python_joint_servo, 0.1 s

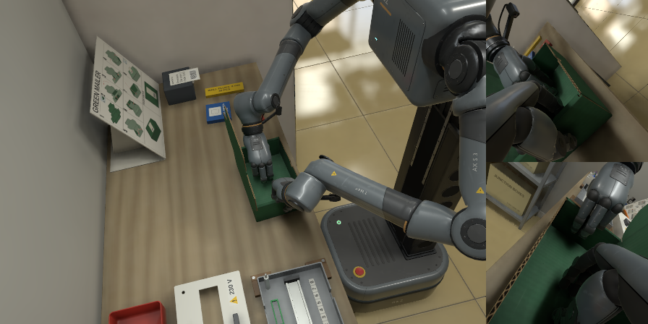R joints 26 39 -55 102 67 -53 -40, 453 -34 820, 0 1 -100, 5 100 1, 26, tips 16 25 124, 25 68 124, 6 68 125, -13 40 66. L joints 12 55 -48 118 61 -46 -44, 426 119 840, 18 1 -98, -5 100 0, 3, tips 16 -41 123, 25 -61 123, 6 -61 123, -14 -43 56. Torso joints 752. Base. Camera 553 726 1776, -3 -65 -76, -98 19 -12
right.servo_j([0.457, 0.687, -0.963, 1.781, 1.163, -0.928, -0.690])
right.gripper.move(0.026)
right.move_thumb(0.016, 0.025, 0.124)
right.move_index(0.025, 0.068, 0.124)
right.move_middle(0.006, 0.068, 0.125)
right.move_ring(-0.013, 0.040, 0.066)
left.servo_j([0.216, 0.963, -0.840, 2.066, 1.069, -0.807, -0.777])
left.gripper.move(0.003)
left.move_thumb(0.016, -0.041, 0.123)
left.move_index(0.025, -0.061, 0.123)
left.move_middle(0.006, -0.061, 0.123)
left.move_ring(-0.014, -0.043, 0.056)
torso.move(0.752)
base.move(0.000, 0.000, 0.000)

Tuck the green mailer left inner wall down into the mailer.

right.servo_j([0.457, 0.692, -0.960, 1.791, 1.162, -0.931, -0.685])
right.gripper.move(0.036)
right.move_thumb(0.017, 0.017, 0.124)
right.move_index(0.026, 0.075, 0.124)
right.move_middle(0.006, 0.075, 0.125)
right.move_ring(-0.013, 0.040, 0.067)
left.servo_j([0.216, 0.964, -0.840, 2.069, 1.066, -0.808, -0.773])
left.gripper.move(0.000)
left.move_thumb(0.018, -0.055, 0.118)
left.move_index(0.025, -0.055, 0.121)
left.move_middle(0.006, -0.056, 0.121)
left.move_ring(-0.014, -0.043, 0.057)
